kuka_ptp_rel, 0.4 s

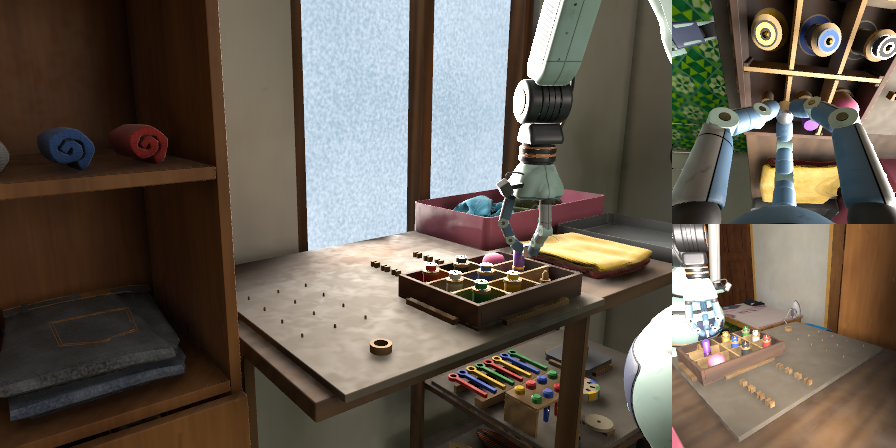R joints 38 17 132 13 25 -4, 270 -219 105, 2 0 -100, 71 -71 2, 12, tips 0 -14 146, 13 7 146, -11 7 146. Torso joints 278. Base. Camera 1 731 366, 57 -79 -23, -81 -59 -2

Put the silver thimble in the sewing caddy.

PTP_REL {A1 3.47, A2 2.06, A3 2.58, A4 2.84, A5 -4.09, A6 -1.84}
GRIP(0.0)
SET_thumb({thumb_x 0.0, thumb_y -1.9, thumb_z 1.1})
SET_index({index_x 2.8, index_y 2.7, index_z 1.7})
SET_middle({middle_x -2.9, middle_y 1.0, middle_z 1.8})
